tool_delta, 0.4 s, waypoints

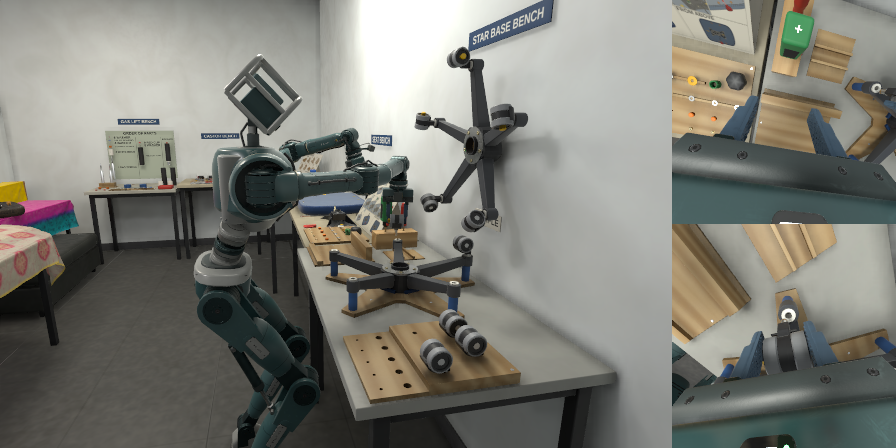R 227 331 1453, -1 100 0, 99 1 -12, 50. L 112 225 1679, 27 96 6, 20 0 -98, 64. Base. Camera 500, 0 23 97, 100 0 0

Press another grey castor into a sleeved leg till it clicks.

R500507507499500500490 L500500500500500500500 B500500500
